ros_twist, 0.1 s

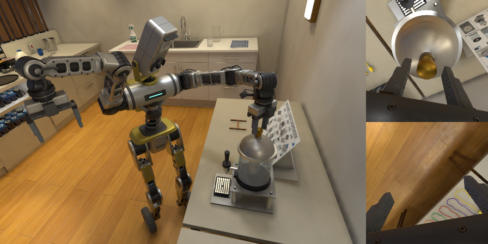R 345 -429 562, 0 0 -100, -10 100 0, 110. L 575 248 409, 0 0 -100, -5 100 0, 48. Base. Camera 1056 -349 941, -74 39 -55, 51 86 -8

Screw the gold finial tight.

right_twist: {linear: {x: 0.000, y: 0.000, z: 0.000}, angular: {x: 0.00, y: 0.00, z: 0.00}}
right_gripper: {position: 0.110}
left_twist: {linear: {x: 0.000, y: 0.000, z: 0.149}, angular: {x: 0.00, y: 0.00, z: 0.00}}
left_gripper: {position: 0.048}
cmd_vel: {linear: {x: 0.000, y: 0.000}, angular: {z: 0.00}}
